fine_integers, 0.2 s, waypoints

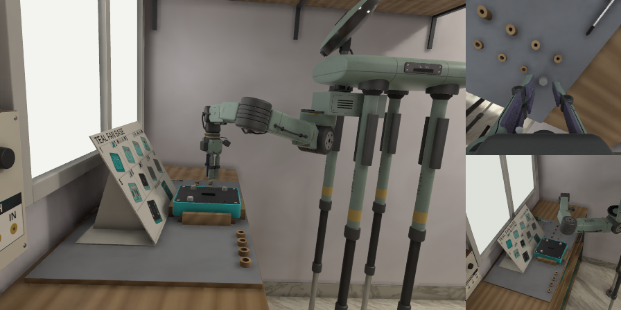R 618 -111 822, 0 1 -100, 50 -86 -1, 33. Base. Camera 600 1152 1144, -6 -98 -19, -100 5 6
61757,-11110,82157,-30277,-8148,-44,3347,0,0,0

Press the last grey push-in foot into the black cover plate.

61791,-11122,81991,-30318,-8192,-50,3347,4,-9,-5
